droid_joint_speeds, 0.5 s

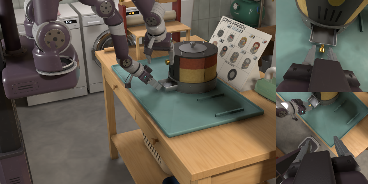R joints -2 3 54 88 49 28 -95, 464 -95 294, 25 36 -90, 82 -57 0, 78. L joints 1 59 57 54 -1 -35 0, 564 196 40, 70 0 -71, 0 -100 -1, 43. Torso joints 917. Base. Camera -39 -1268 792, 29 85 -45, 94 -34 -4

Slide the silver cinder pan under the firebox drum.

[0.00, 0.00, 0.00, 0.00, 0.00, 0.00, 0.00, 0.18, 0.00, 0.05, -0.03, -0.05, 0.00, 0.02, 0.00, 0.55, 0.000, 0.000, 0.000, 0.000]
